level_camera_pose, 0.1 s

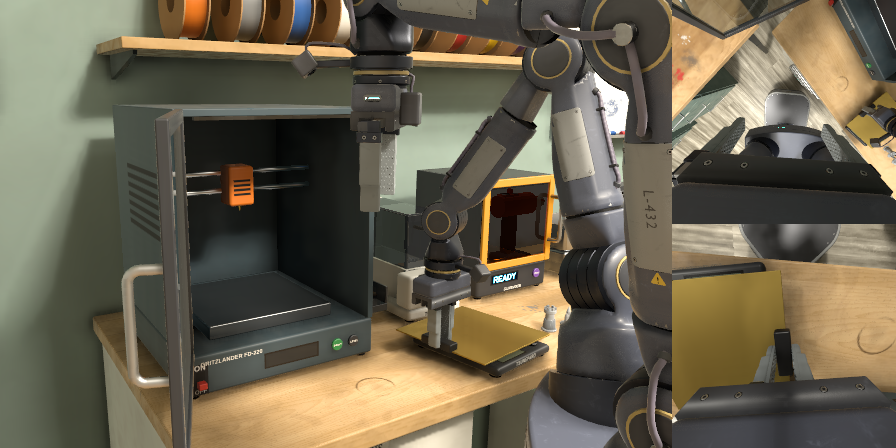R 192 434 1048, 0 100 0, -75 0 -66, 22. L 51 110 700, 0 100 0, 23 0 97, 110. Camera 480, 0 21 98, 100 0 0
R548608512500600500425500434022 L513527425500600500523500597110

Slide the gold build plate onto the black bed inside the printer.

R548602512500600500425500434000
